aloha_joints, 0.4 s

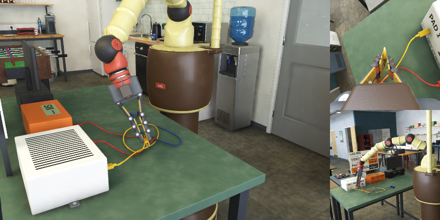R joints -17 56 30 40 32 53 -48, 762 345 95, -5 43 -90, 71 -63 -33, 9. Torso joints 406. Base. Camera 1374 848 457, -77 -54 -33, -57 82 1
[-0.293, 0.970, 0.524, 0.701, 0.555, 0.932, -0.837, 0.07, 0.406, 0.000, 0.000, 0.000]

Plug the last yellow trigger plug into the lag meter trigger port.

[-0.044, 0.861, 0.659, 0.856, 0.929, 1.078, -0.959, 0.00, 0.406, 0.000, 0.000, 0.000]
